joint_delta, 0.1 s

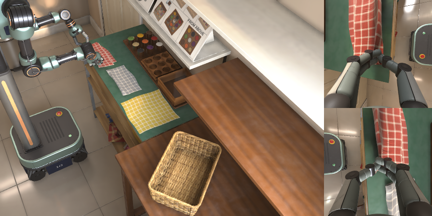R joints -10 -8 102 18 -74 -9, 436 -102 33, 32 41 -86, 94 -1 34, 0, tips 0 -3 143, 12 2 144, -12 7 146. L joints -10 -9 102 17 -75 -9, 437 101 34, 31 -40 -86, -94 1 -34, 0, tips 0 6 144, 12 0 143, -12 -7 146. Torso joints 800. Base. Camera -60 -1681 1484, 35 55 -76, 86 -50 3

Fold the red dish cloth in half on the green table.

R500500496500503499500t500507496i500495497m500491496 L500502496502503499500t500490495i500502499m500510496 B500500500
